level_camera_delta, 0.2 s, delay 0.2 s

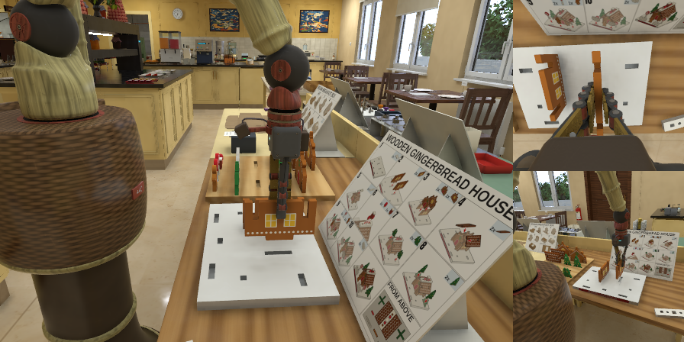R 53 314 617, 0 100 1, 7 1 -100, 11. Base. Camera 445, 0 35 94, 100 -1 0

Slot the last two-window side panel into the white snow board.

R500526500499500500489 B500500500
